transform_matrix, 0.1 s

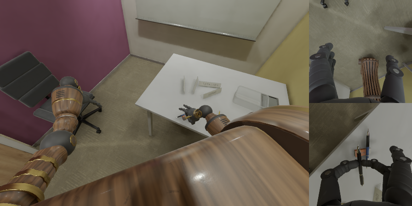R 476 -415 56, 42 5 -91, 90 11 42, 4, tips 0 -13 129, 23 77 145, 0 9 130, -23 88 141. L 698 238 178, 0 0 -100, 0 -100 0, 126, tips 0 76 145, 23 -74 147, 0 -74 147, -23 -74 147. Camera 119 -25 856, 56 -20 -80, -34 -94 0
right matrix: -0.126 0.898 0.421 0.476 0.992 0.114 0.054 -0.415 0.000 0.425 -0.905 0.056; gripper: 0.004; thumb: 0.000 -0.013 0.129; index: 0.023 0.077 0.145; middle: 0.000 0.009 0.130; ring: -0.023 0.088 0.141
left matrix: 1.000 0.002 0.001 0.698 0.002 -1.000 0.001 0.238 0.001 -0.001 -1.000 0.178; gripper: 0.126; thumb: 0.000 0.076 0.145; index: 0.023 -0.074 0.147; middle: 0.000 -0.074 0.147; ring: -0.023 -0.074 0.147

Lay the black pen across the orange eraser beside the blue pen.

right matrix: -0.126 0.899 0.420 0.478 0.992 0.114 0.053 -0.413 0.000 0.423 -0.906 0.054; gripper: 0.000; thumb: 0.000 -0.010 0.127; index: 0.023 0.077 0.146; middle: 0.000 0.002 0.127; ring: -0.023 0.089 0.140
left matrix: 1.000 0.002 -0.001 0.699 0.002 -1.000 0.000 0.239 -0.001 0.000 -1.000 0.178
